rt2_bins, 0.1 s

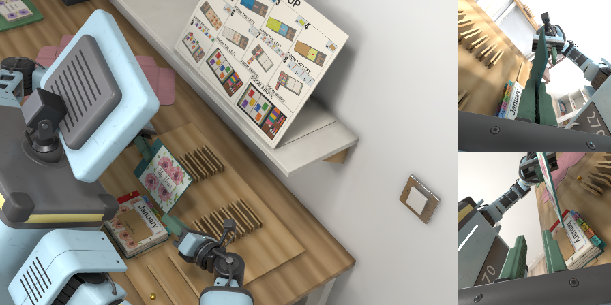R 367 -137 150, -13 99 -11, 71 1 -71, 24. L 425 69 153, -9 -99 -13, -79 -1 62, 2. Base. Camera -156 -919 1380, 45 53 -72, 82 -56 10

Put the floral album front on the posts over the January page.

0 128 128 128 128 128 128 200 117 124 128 128 133 127 254 128 128 128
